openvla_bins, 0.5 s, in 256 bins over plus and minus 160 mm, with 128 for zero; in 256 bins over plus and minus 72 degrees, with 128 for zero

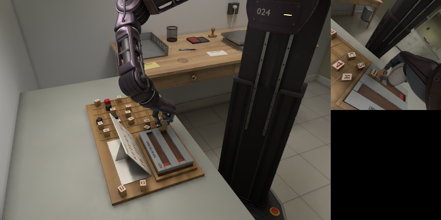R -4 43 830, -1 82 57, 93 -21 31, 7, tips 13 26 104, 13 53 105, 5 37 53, -8 34 48, -18 34 44. Base. Camera 591, 0 -83 -56

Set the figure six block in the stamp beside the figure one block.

129 130 128 128 128 128 0 128 128 128 128 128 128 128 128 128 128 128 128 128 128 128 128 128 128
